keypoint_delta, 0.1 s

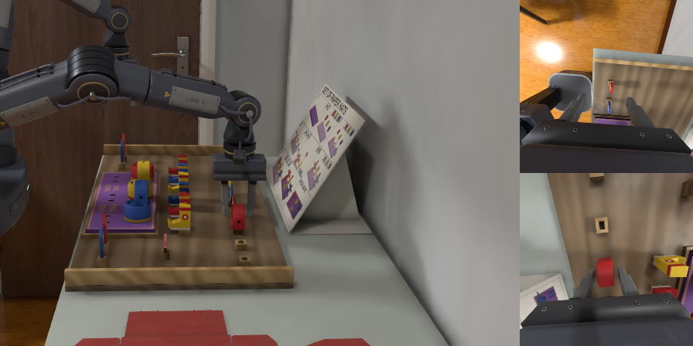R -25 565 1525, 0 100 0, -99 0 -11, 42. L -373 448 2030, 0 100 0, 99 0 11, 74. Base. Camera 631, 1 30 95, 100 -4 0

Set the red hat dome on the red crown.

R500501500482500498518500502 L500500500 B500500500
